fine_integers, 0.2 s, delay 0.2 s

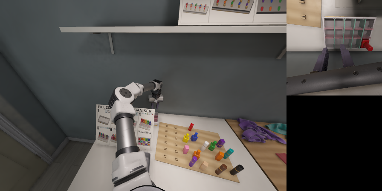R 882 -27 158, 1 1 -100, -21 98 0, 30. Base. Camera 258 9 712, 82 8 -57, 10 -99 0
88206,-2668,15797,-3274,31146,80,2976,0,0,0

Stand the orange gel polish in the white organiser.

82052,-10759,15790,-6951,30548,32,2976,-4,-14,0
